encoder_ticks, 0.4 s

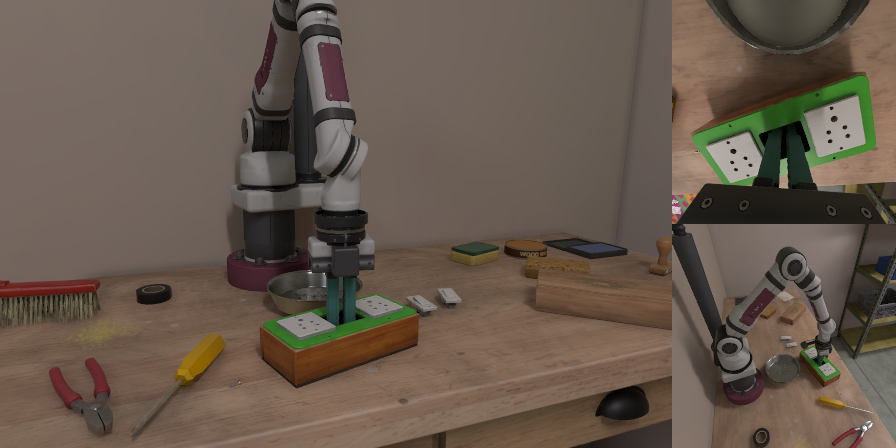R joints 5 38 117 -7 28 5, 353 -28 901, 1 0 -100, 30 96 0, 7. Camera 898 -316 1185, -87 45 -20, 46 89 0
2100,2484,3382,1970,2366,2109,7

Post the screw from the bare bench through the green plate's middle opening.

2104,2394,3376,1942,2482,2076,8
